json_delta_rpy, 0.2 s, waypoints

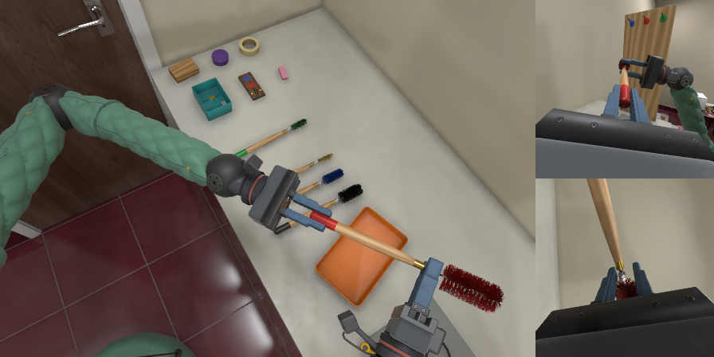R 816 -5 404, 81 57 15, -24 9 97, 28. L 714 149 367, 53 -82 20, -81 -57 -16, 17. Camera 529 38 927, 22 36 -91, 89 -45 4

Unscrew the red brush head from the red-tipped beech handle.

{"right": {"position": {"x": 0.2, "y": 0.4, "z": -1.6}, "rotation": {"roll": -7.5, "pitch": 10.6, "yaw": -3.7}}, "left": {"position": {"x": -1.4, "y": -2.2, "z": -1.5}, "rotation": {"roll": 10.3, "pitch": -17.4, "yaw": 2.5}, "grip": 0.00}}
